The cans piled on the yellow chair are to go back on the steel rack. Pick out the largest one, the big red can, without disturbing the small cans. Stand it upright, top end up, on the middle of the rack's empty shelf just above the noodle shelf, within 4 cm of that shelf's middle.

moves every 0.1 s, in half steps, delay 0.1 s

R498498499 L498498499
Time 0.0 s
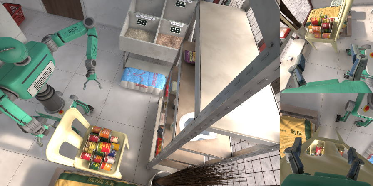C557 R366769327500600500523500597116e335638347 L424772429510562422401500487116e411699546

R498496499 L498494499
R498488499e504492500 L498488499e501490498
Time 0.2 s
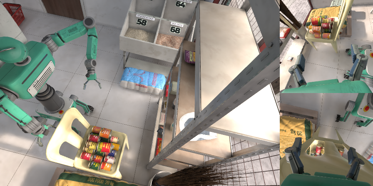C557 R366769327500600500523500597116e335638347 L424772429510562422401500487116e411699546

R498478499e504482500 L498478499e501480498
R498468499e505472498 L497470501e501472498
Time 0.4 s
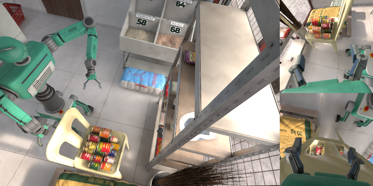C557 R366767327500600500523500597116e335636347 L424770429510562422401500487116e411697546

R498462499e505464498 L497462501e501462496
R498452499e502458501 L498452499e501452496
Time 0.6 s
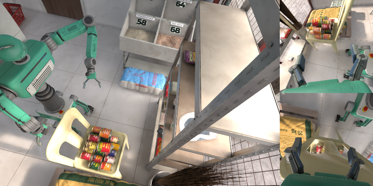C557 R366764327500600500523500597116e335635347 L424767429510562422401500487116e411696546

R497446501e496454505 L498444499e500444496
R497444501e493454506 L498442499e498440495
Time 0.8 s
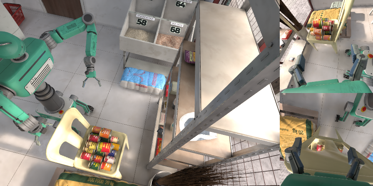C557 R366758327500600500523500597116e334627348 L425761429510562422401500487116e410688546

R497450501e499456502 L496450499e500448496
R498454499e504458500 L496454499e501454496
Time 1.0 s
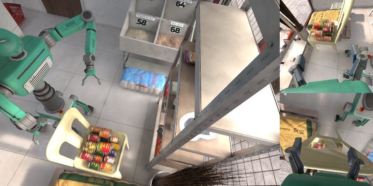C557 R366753327500600500523500597116e333625348 L424757429510562422401500487116e410685546

R500456500e507458498 L498456499e501456496
R498454499e504458500 L498452499e501454496
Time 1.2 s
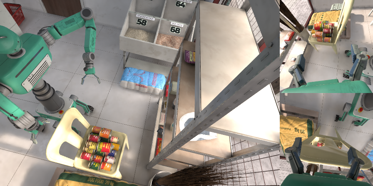C557 R366749327500600500523500597116e333620348 L424752429510562422401500487116e410681546

R498456499e505460498 L498454499e501456496
R498454499e504460500 L498454499e501454496
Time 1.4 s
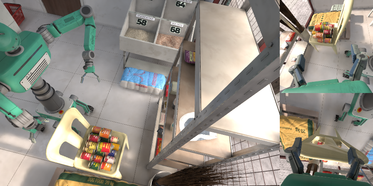C557 R366743327500600500523500597116e333614348 L424746429510562422401500487116e410674546

R498456499e505458498 L498456499e501456496
R498454499e504458500 L498454499e501454496
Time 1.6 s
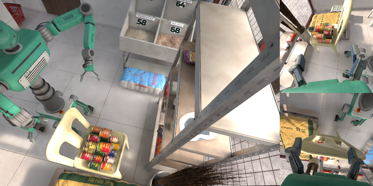C557 R366740327500600500523500597116e333612348 L425743429510562422401500487116e410672546

R498456499e504460500 L496456500e501456496
R498456499e504460500 L498456499e501456496
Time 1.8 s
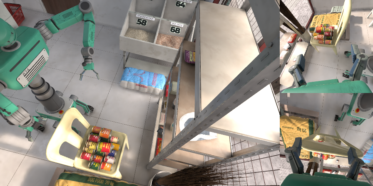C557 R366736327500600500523500597116e333607348 L425739429510562422401500487116e410667546

R498458499e507460498 L498458499e503460497
R497456501e504458500 L498454499e501456496
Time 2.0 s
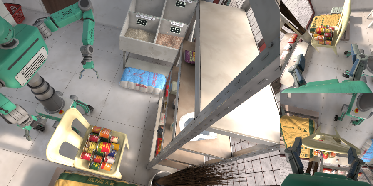C557 R366731327500600500523500597116e333603348 L425735429510562422401500487116e410663546

R497456501e505460498 L496456500e501456496
R497454501e504458500 L496454499e501456496
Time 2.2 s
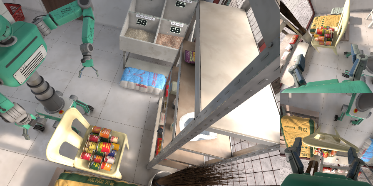C557 R366727327500600500523500597116e334598348 L425730429510562422401500487116e410658546

R498454499e505458498 L496454499e501456496
R498454499e504458500 L498452499e501452496
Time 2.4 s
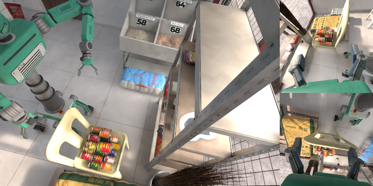C557 R366722327500600500523500597116e333594348 L424726429510562422401500487116e410654546

R498456499e505458498 L497454501e501454496
R498456499e504458500 L498456499e501456496
